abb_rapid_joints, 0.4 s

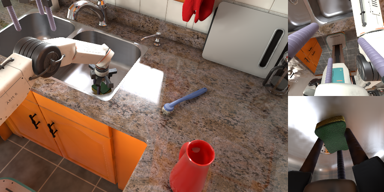R joints 103 -1 -2 53 31 -59 -103, 765 -205 748, 1 17 -99, -95 -32 -6, 63. L joints 146 -10 46 61 16 -106 78, 582 -119 1219, 0 0 -100, 0 -100 0, 116. Torso joints 707. Camera 78 -745 1705, 59 24 -77, 43 -90 5
T_ROB_R: MoveAbsJ [102.9,-0.7,-2.2,52.7,31.5,-59.1,-103.0], vmax, fine, tool0;
T_ROB_R: g_MoveTo 62.7;
T_ROB_L: MoveAbsJ [146.1,-10.5,45.6,61.1,16.2,-105.8,78.2], vmax, fine, tool0;
T_ROB_L: g_MoveTo 116.0;
Set_torso [707.3];

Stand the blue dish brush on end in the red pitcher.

T_ROB_R: MoveAbsJ [102.6,-0.8,-2.2,52.7,31.4,-58.6,-103.1], vmax, fine, tool0;
T_ROB_R: g_MoveTo 92.1;
T_ROB_L: MoveAbsJ [146.0,-10.5,45.6,61.0,16.3,-105.9,78.2], vmax, fine, tool0;
